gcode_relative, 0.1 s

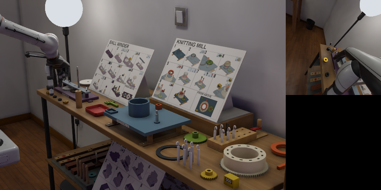R 494 200 52, -1 0 -100, 57 82 -1, 136, tips 21 -15 175, 34 149 177, 9 149 178, -14 57 94, -30 56 84. Base. Camera -294 -1748 638, 54 79 -30, 82 -57 -2

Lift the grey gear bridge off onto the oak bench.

G91 G1 X0.3 Y0.3 Z2.6
M100 (thumb) 0.0 3.6 0.5
M100 (index) 0.0 -1.8 -0.3
M100 (middle) -0.2 -1.4 0.1
